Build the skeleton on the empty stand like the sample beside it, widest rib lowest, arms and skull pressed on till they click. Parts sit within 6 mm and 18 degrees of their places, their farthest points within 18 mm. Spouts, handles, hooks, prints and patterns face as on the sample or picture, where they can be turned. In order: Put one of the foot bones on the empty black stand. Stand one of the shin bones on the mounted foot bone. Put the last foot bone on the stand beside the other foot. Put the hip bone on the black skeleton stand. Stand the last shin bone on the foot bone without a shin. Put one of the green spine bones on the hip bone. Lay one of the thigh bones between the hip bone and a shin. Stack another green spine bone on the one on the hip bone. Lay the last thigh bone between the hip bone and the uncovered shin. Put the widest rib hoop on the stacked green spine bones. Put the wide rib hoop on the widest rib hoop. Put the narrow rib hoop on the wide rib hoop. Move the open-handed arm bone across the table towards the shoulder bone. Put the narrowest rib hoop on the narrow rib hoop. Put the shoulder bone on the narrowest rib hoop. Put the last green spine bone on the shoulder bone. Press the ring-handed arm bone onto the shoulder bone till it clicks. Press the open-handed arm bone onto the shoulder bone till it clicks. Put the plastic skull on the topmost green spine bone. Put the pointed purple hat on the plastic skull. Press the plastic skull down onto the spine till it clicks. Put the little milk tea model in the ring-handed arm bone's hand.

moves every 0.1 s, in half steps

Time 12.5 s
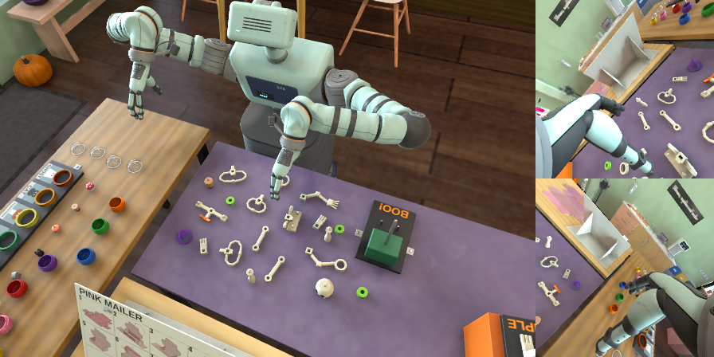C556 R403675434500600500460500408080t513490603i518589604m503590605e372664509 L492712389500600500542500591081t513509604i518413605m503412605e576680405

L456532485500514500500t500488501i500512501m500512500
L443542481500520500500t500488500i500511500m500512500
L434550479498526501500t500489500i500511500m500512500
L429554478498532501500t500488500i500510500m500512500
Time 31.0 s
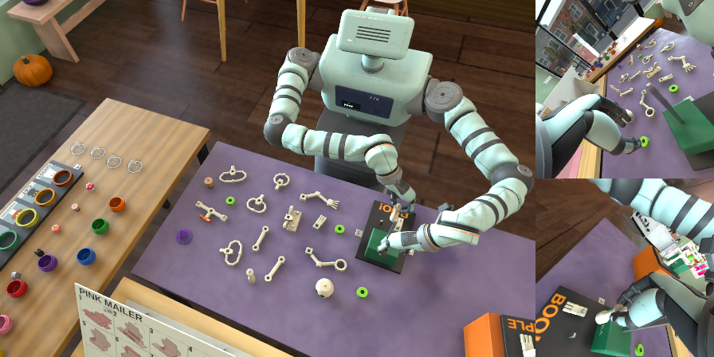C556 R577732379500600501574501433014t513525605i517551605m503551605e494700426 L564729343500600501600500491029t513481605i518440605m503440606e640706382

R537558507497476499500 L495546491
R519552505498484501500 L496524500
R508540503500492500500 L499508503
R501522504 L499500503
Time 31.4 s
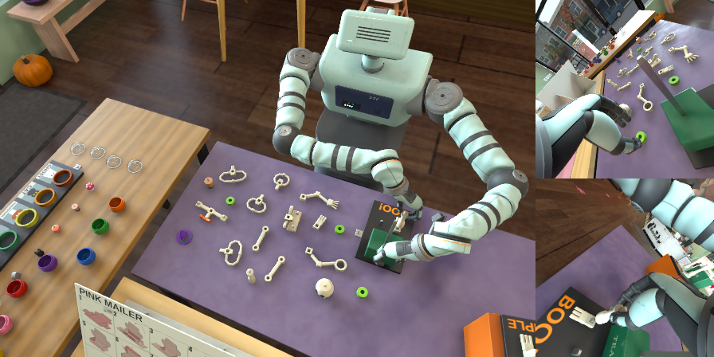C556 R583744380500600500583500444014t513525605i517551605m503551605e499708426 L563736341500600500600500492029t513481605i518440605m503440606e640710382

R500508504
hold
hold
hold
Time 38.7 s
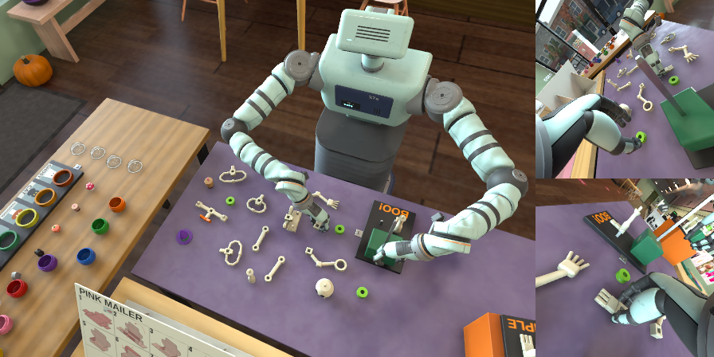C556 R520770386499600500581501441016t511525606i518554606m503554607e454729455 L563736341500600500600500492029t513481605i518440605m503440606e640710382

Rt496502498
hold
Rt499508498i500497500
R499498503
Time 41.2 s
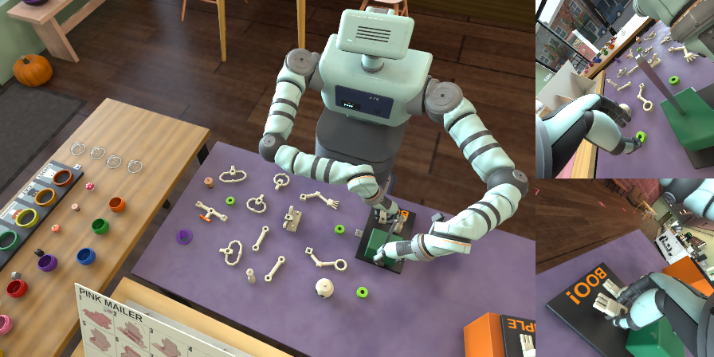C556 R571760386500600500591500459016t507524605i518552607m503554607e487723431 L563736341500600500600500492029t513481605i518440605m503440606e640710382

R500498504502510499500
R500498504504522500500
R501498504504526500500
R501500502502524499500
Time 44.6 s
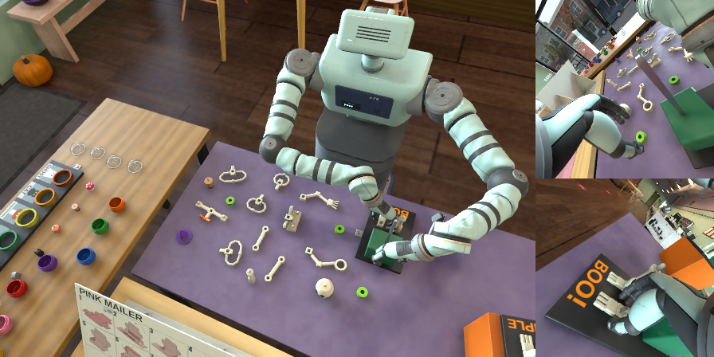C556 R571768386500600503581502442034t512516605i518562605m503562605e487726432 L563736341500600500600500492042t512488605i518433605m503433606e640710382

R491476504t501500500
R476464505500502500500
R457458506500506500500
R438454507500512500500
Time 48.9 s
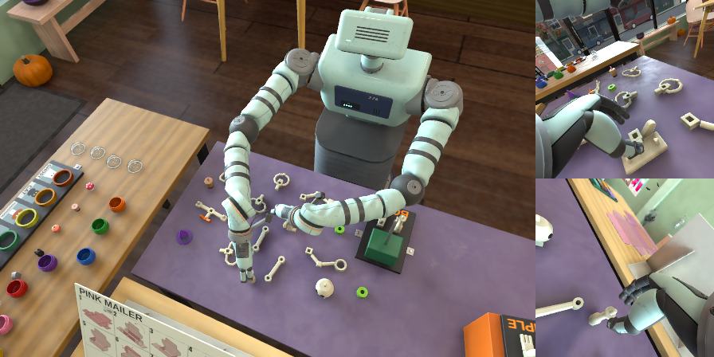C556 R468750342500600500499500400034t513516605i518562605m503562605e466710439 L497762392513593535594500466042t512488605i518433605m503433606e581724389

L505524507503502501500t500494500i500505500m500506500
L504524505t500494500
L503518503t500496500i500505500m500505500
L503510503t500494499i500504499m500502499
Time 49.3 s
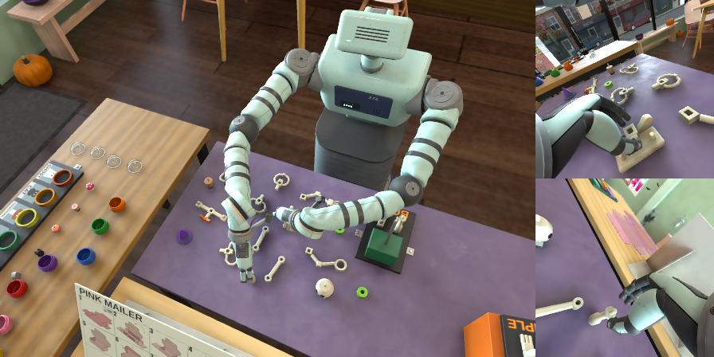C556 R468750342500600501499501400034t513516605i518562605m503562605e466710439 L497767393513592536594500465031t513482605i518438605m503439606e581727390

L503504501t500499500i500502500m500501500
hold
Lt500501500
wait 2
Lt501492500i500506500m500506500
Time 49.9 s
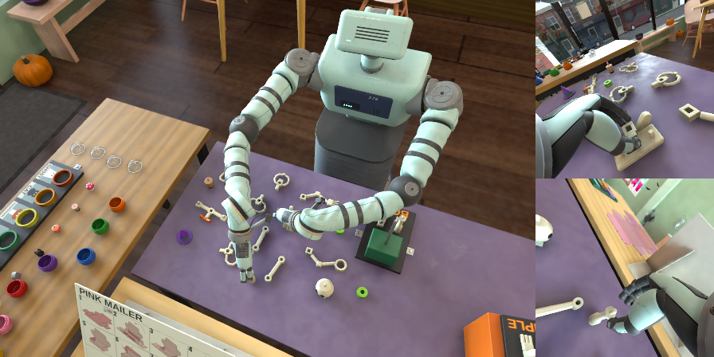C556 R468750342500600500499500400034t513516605i518562605m503562605e466710439 L497768392513592536594500465028t513481604i518440605m503440606e581728391

hold
Lt501492500i500505500m500506500
Lt501488499i499507499m500507500
Lt501485497i499508498m500507499
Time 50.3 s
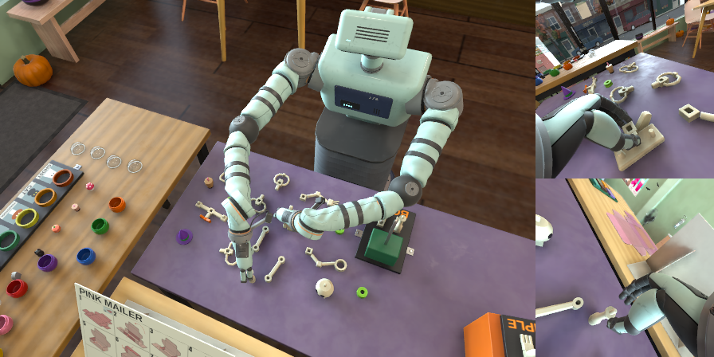C556 R468750342500600500499500400034t513516605i518562605m503562605e466710439 L497768392513592536594501465021t513478606i518444606m503444607e581728391

Lt501484496m500507498
Lm500507498
Lt500483496i500507499
Lt499483496
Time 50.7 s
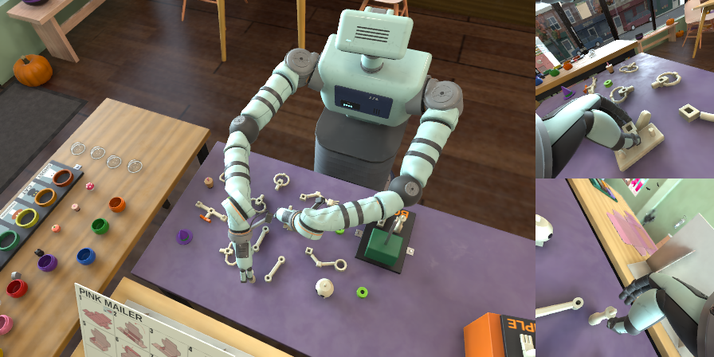C556 R468750342500600500499500400034t513516605i518562605m503562605e466710439 L497768392513592536594501465021t514477606i518443606m503444607e581728391

hold
hold
hold
L503484503
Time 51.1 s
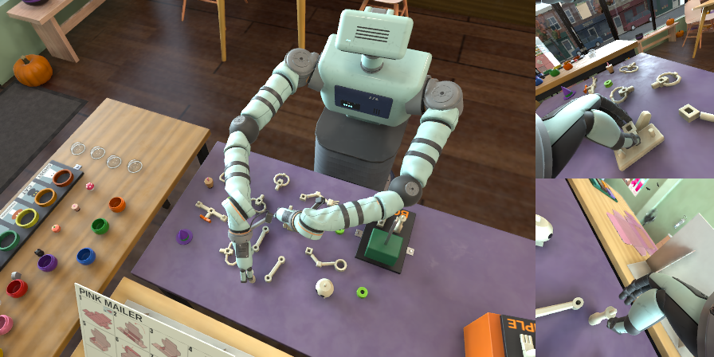C556 R468750342500600501499500400034t513516605i518562605m503562605e466710439 L497768392513592536594500465021t513477606i518443607m503444607e581728391

L503468503498498501500
L505446502498492501500
L510430498500486500500
L518416495502478499500
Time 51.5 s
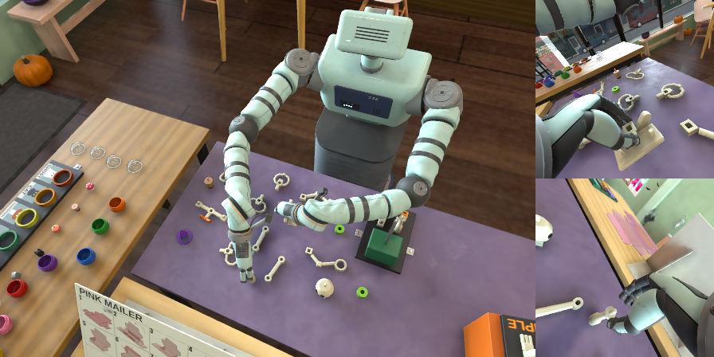C556 R468750342500600500499500400034t513516605i518562605m503562605e466710439 L498755392510593536596500473021t513477606i518443607m503443608e585723387

L525408493500472500500e546454469
L532410490500468500500e555450470
L536416488503466501500
L542426486503466501500
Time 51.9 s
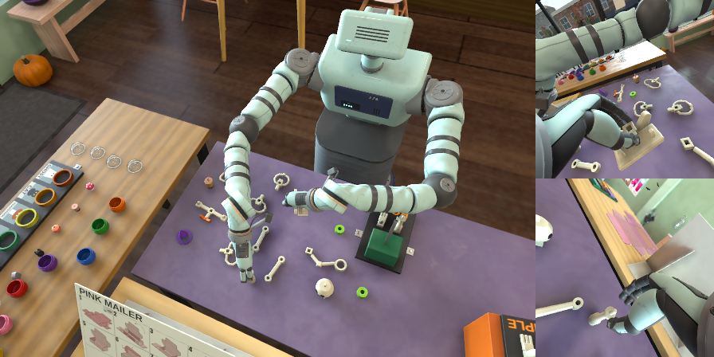C556 R468750342500600501499501400034t513516605i518562605m503562605e466710439 L505737389500593538600501498021t513477606i518443607m503443608e597713381

L545434483500466500500
L549442481500466500500
L550446481500466500500
L552452480502466499500
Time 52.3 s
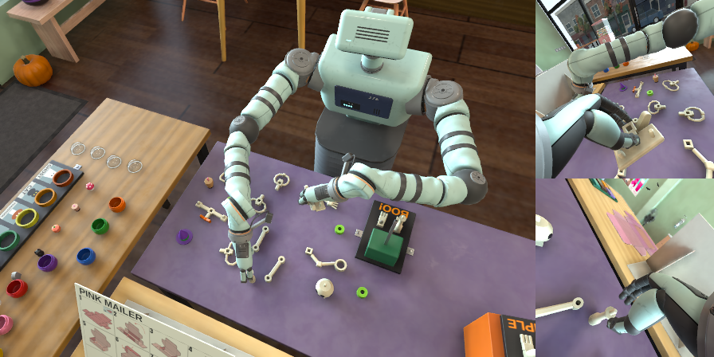C556 R468750342500600501499501400034t513516605i518562605m503562605e466710439 L514726385491593536598501521021t513477606i518443607m503443608e612704378

L554456479502466499500
L556460478500466500500
L558464478500466500500
L560466477499466498500
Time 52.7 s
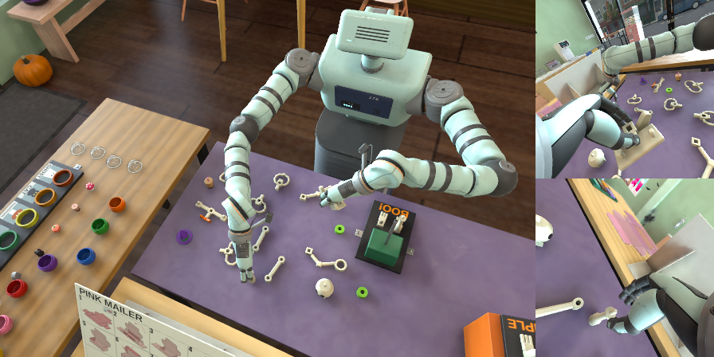C556 R468750342500600501499501400034t513516605i518562605m503562605e466710439 L527717379480593532587501549021t513477606i518443607m503443608e627696379

L560466477499464498500
L562468476502464499500
L563470476500466500500
L567468474500466500500
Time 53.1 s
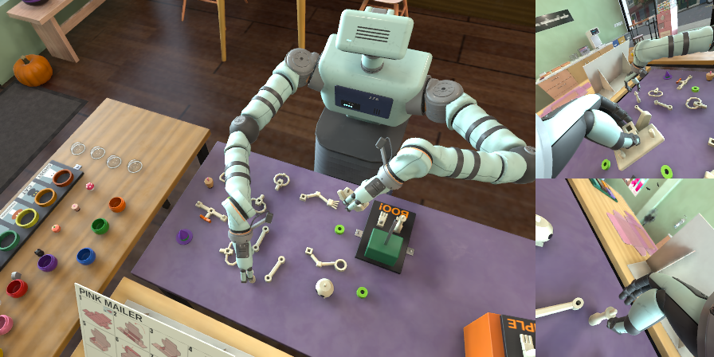C556 R468750342500600501499501400034t513516605i518562605m503562605e466710439 L541711373472592526570501571021t513477606i518443607m503443608e640689383

L571468473500466500500
L577472471499466498500
L580476469501468497500
L576484469502472499500
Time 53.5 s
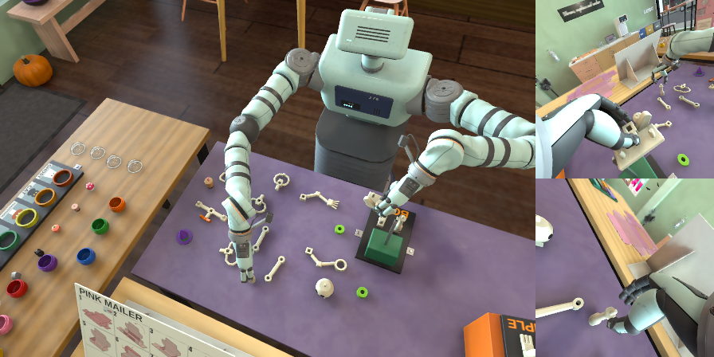C556 R468750342500600501499501400034t513516605i518562605m503562605e466710439 L558705366466592519550501587021t513477606i518443607m503443608e654684391

L568496472500478500500
L547512482499486498500
L524520491499492498500
L509516496
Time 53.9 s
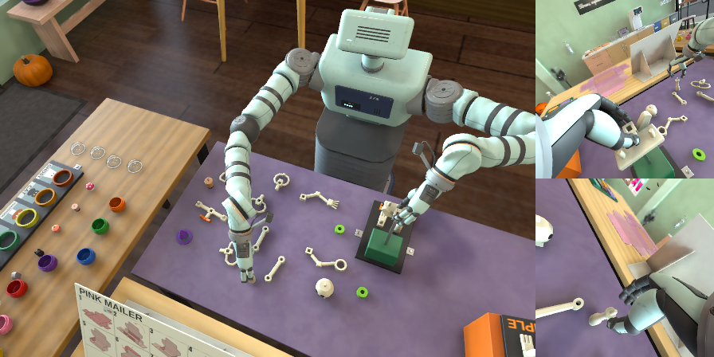C556 R468750342500600501498501400034t513516605i518562605m503562605e466710439 L567709361465592515541501591021t513477606i518443607m503443608e662684396

R500496504 L503506501
hold
hold
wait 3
L497498503
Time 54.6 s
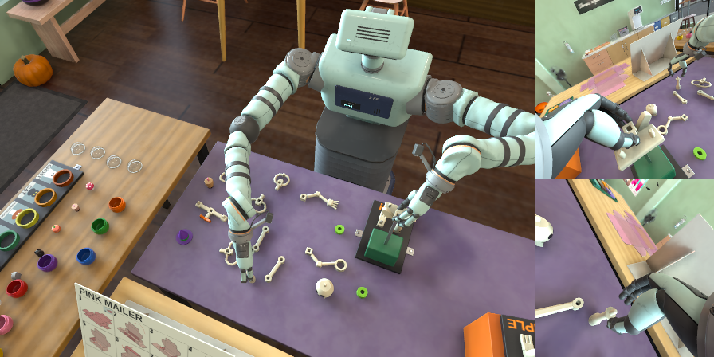C556 R468750342500600501499501400034t513516605i518562605m503562605e466710439 L567709361465593515541501591021t513477606i518443607m503443608e663685397

hold
L498496505
hold
L499496503
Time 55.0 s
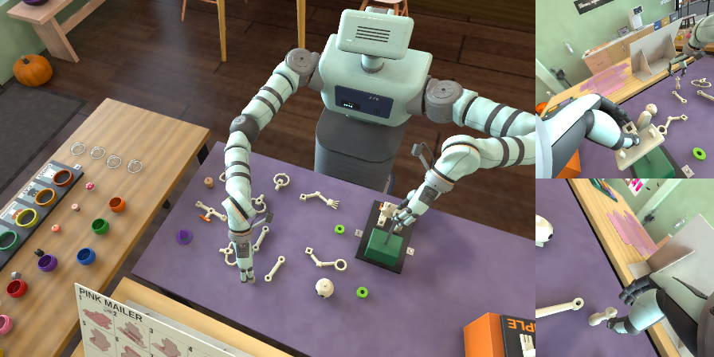C556 R468750342500600501499501400034t513516605i518562605m503562605e466710439 L567709361465593515541501591021t513477606i518443607m503443608e662685396

hold
R500504504 L501498502499500498500
R500518504 L503498501502502495500
R501522504 L503500501502502493500
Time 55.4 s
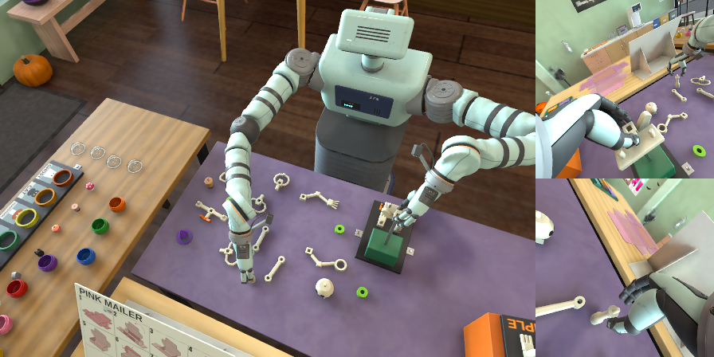C556 R468753342500600501498501400034t513516605i518562605m503562605e466711439 L567710361468593516542499591021t513477606i518443607m503443608e662685396

R501520502 L501502502
R500514504 L499502503
R500506504 L499502503
R500500504 L499504503
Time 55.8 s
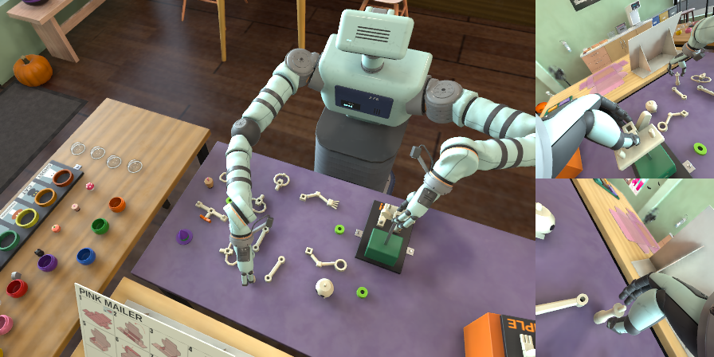C556 R468756342500600501499501400034t513516605i518562605m503562605e466713439 L567711361469594516542499591021t513477606i518443607m503443608e662685396

L501506502
L501510504
L500514504
L499524503
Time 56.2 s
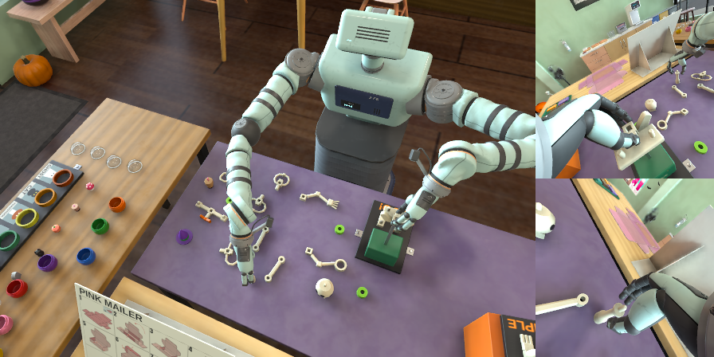C556 R468756342500600501499501400034t513516605i518562605m503562605e466713439 L567715361469594516542499591021t512477606i518443607m503443608e662686396

L499538503
L501550502
L501560502
L499566503
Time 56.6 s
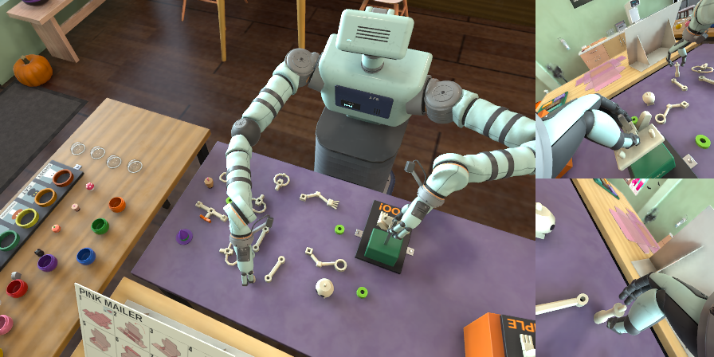C556 R468756342500600501499501400034t513516605i518562605m503562605e466713439 L567728361469594516542498591021t512477606i518443607m503443608e663689395

L499570503
L501564502
L501556502
L499546503500500500500
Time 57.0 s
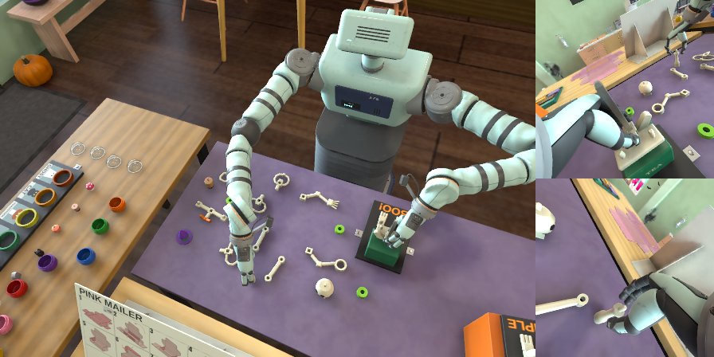C556 R468756342500600501499501400034t513516605i518562605m503562605e466713439 L567742361469594516542498591021t512477606i518443607m503443608e663695395

L500532504
L499520503
L499512503e496506495
L501506502e494500496
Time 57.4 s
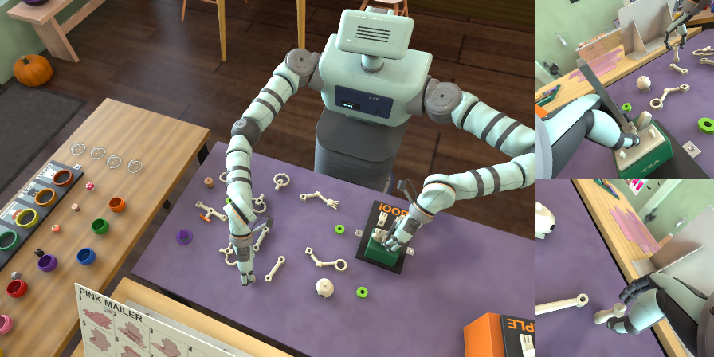C556 R468756342500600501499501400034t513516605i518562605m503562605e466713439 L567747361469593516542498591021t512477606i518443607m503443608e663697394

hold
hold
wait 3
R500498504
R498498505
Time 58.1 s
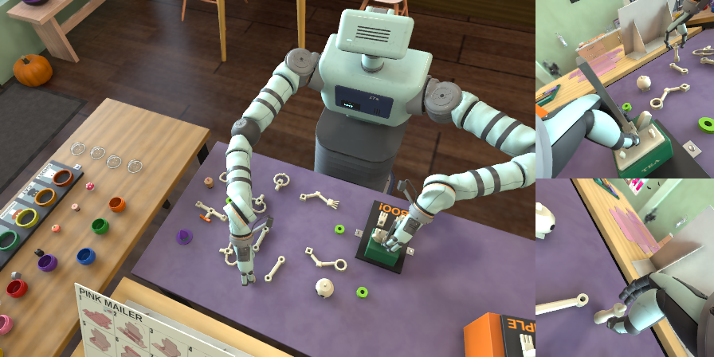C556 R468756342500600501499501400034t513516605i518562605m503562605e466713439 L567747361469594516542498591021t512477606i518443607m503443608e663697394

hold
hold
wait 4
Rt501511500i500496501m500495501
hold
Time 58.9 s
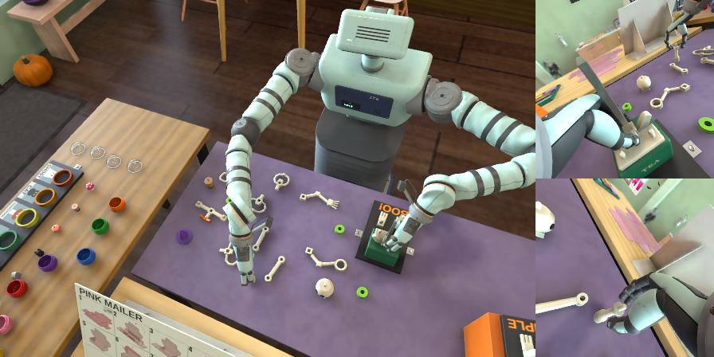C556 R467756342500600501499501400033t513516605i518562605m503562605e466713439 L567747361469594516542498591021t512477606i518443607m503443608e663697394

Ri500495501m500495501
Ri500493499m500493499
Ri500493499m500493499
Rt500502499i500492498
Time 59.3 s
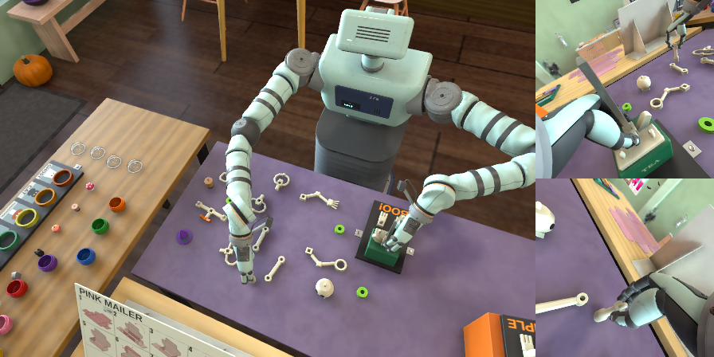C556 R467756342500600501499501400017t514526605i518556606m503554606e466713439 L567747361469594516542498591021t512477606i518443607m503443608e663697394

Rt500504499i500492498
Rt500506498i500491497m501497499
Rt500508498
Rt500510498i499492498m501497499
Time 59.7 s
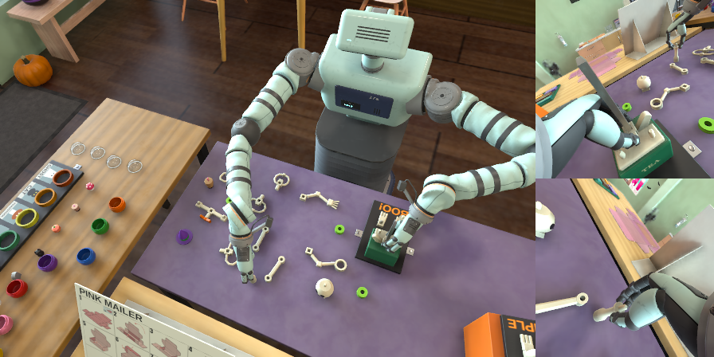C556 R467756342500600501499501400015t513524605i518552605m504551605e466713439 L567747361469594516542498591021t512477606i518443607m503443608e663697394

Rt501514497
hold
R501494504 Lt499496499i500506499m500506498
R502482506t499503499i500498499m499500499 Lt500499500i500502500m500502500
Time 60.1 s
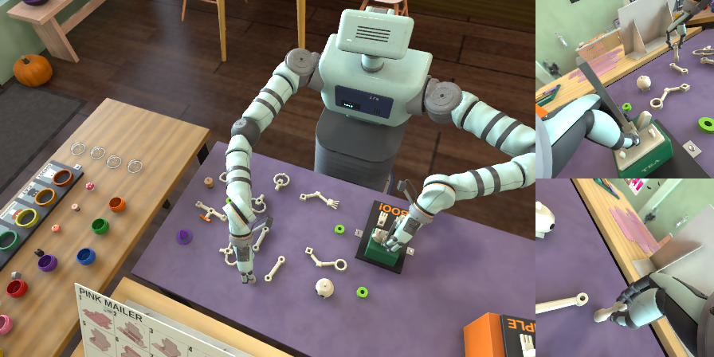C556 R467756342500600501498501400014t513525605i518553606m504551606e466713439 L567747361469594516542498591021t512477606i518443607m503443608e663697394

R508468510t500505498i499496499m498499499 Lt501500500i500499500m500499500
R521456520497498499500t500507497i499495498 Lt500499500i500498500m500498500
R536450531t501510497i499493498m499498499 Lt500500499i500497500m500497500
R553454544500496500500t501512497i500492498m500497499e472480522 L504486500t500501500i500497500m500497500
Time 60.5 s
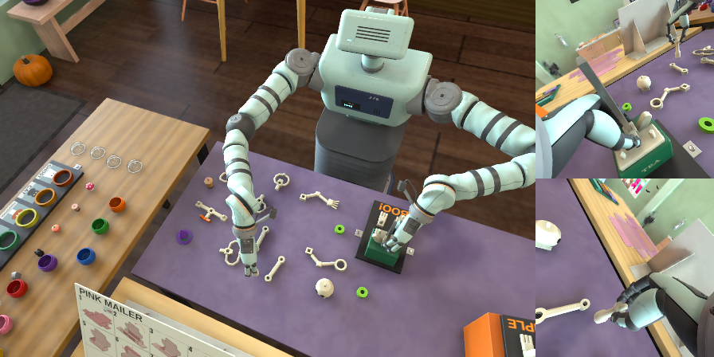C556 R471749345500600499499499400015t512525604i517553606m502552605e462711443 L567747361468593516542498591025t512479606i518442607m502442608e663697394

R568460553502494499500t501514497i500491497m501496499e472480522 L511474496t500505499i500495499m500496499
R576470559502494499500e476486522 L517458487499500496500t500508499i500493499m501493498
R578480562502492499500 L515444479495500491500t500505499i500496499m501496498
R578484562502492499500 L508430471492498484500i500499499m501499499
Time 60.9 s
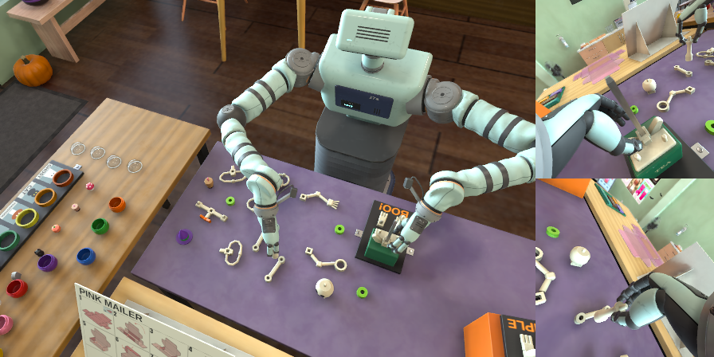C556 R488741358499600499504499400014t512526605i518553606m503552605e455706448 L570739358471595515542499591037t512485605i518435606m503436606e664693396

R579490562501492497500 L498422467490498478500t500499499i500502499
R581490561501492497500t500503499i500496500m501499500 L483420462486500475500
R581492561502490499500t500504498i499495499m502498499 L473424459485500473500i500501500
R582494558502490499500t500506498i499493499 L470432460489498476500
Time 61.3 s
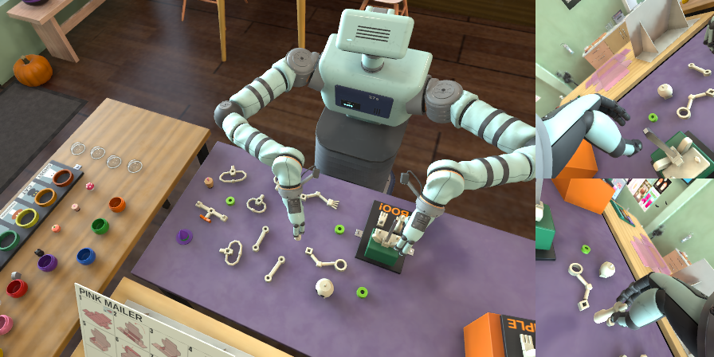C556 R505740370500600499510499401015t512525605i518553606m504552606e454705450 L568723348489599506541499591035t512484604i518437605m504436606e654688389

R585494555502490499500t501509497i499491497m501497498 L469448465491498482500
R587494552502490499500t502512497m500496498 L477478473491500488500
R589496547500492500500t502514496i499493497 L485502482493500492500
R593496541500492500500 L493508492
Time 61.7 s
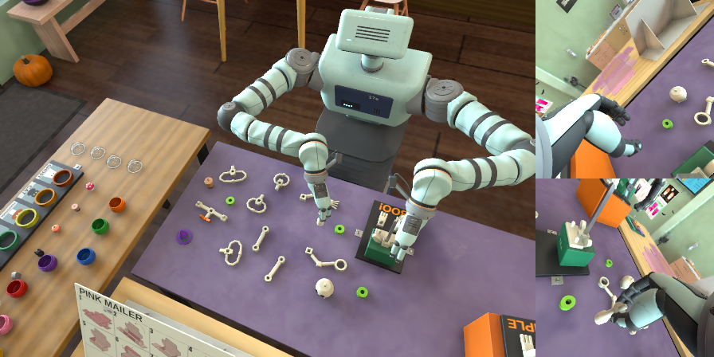C556 R524739381500600499517500401014t512525605i518552606m504551605e458702445 L563717342499600501541500591035t512484604i518437605m504436606e644686385

R595496534502490499500 L497504499
R596498525502492499500
R596502516499492498500 L501498502
R596504506499492498500
